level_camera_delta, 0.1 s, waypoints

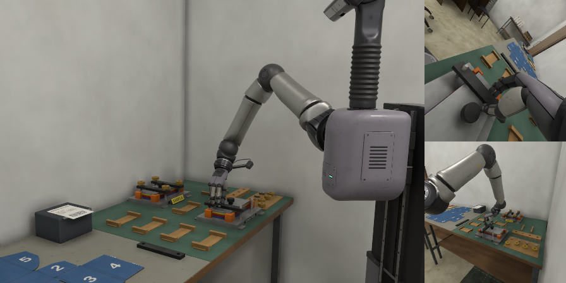R 32 399 1258, 1 100 -5, -45 -4 -89, 26, tips 13 18 104, 19 57 105, 4 56 105, -8 36 47. Base. Camera 1307, 0 15 99, 100 -2 0

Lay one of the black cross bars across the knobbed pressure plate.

R500500500500500500515t500494500i500508500m501509500r500498505
